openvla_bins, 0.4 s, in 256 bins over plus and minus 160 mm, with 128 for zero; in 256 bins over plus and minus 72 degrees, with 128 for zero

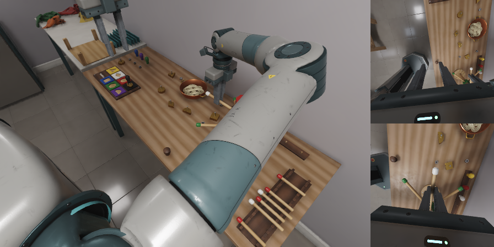R 142 -100 840, 5 68 73, 76 -50 42, 11. L -226 -251 659, 5 68 73, 76 -50 41, 44. Base. Camera 803, -5 -67 -74

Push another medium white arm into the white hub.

129 129 128 128 128 128 0 128 128 128 128 128 128 88 128 128 128
